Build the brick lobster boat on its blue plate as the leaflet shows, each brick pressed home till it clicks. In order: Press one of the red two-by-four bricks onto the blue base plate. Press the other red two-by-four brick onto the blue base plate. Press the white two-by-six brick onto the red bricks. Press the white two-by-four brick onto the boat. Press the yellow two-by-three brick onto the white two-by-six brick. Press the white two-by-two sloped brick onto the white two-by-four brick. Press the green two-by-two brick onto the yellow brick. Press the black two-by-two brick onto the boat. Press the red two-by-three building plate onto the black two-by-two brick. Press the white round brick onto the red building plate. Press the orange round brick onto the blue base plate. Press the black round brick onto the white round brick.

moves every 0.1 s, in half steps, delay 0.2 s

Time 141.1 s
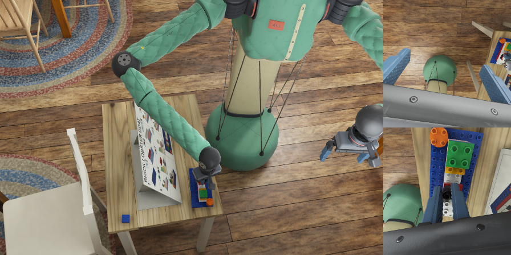C557 R531846406500600500408500460014e448758496 L631739379500600500400500503110e727735442

R505498502
R505498504
R501498506
R500498504
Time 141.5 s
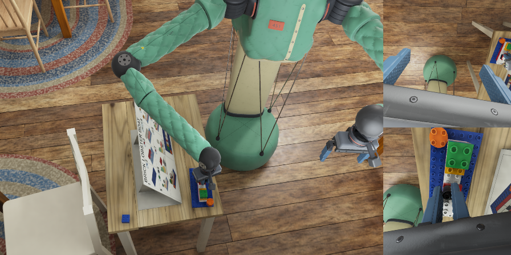C557 R531846406500600500408500460014e448758496 L630739379500600500400500503110e727735442

hold
R502498499
hold
hold
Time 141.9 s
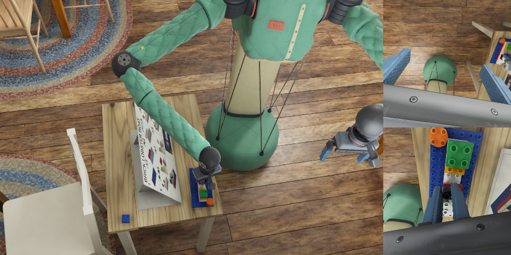C557 R531846406500600500408500460014e448758496 L631739379500600500400500503110e727735442

hold
R501502502
R501506502
R502506504
hold
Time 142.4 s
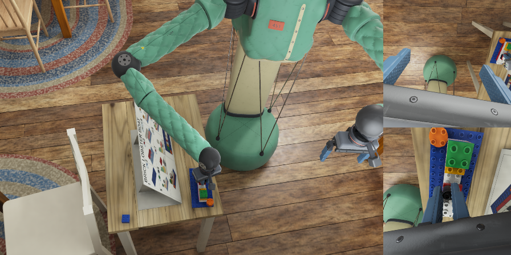C557 R531847406500600500408500460014e448758496 L631739379500600500400500503110e727735442

hold
R503500501
R503498501500500500513
hold
hold
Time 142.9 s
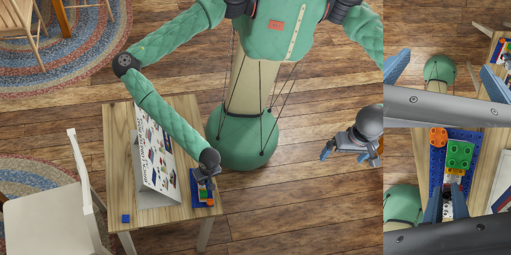C557 R531847406500600500408500460014e448758496 L631739379500600500400500503110e727735442

hold
R502494504
R502482504
R502466504500500500540
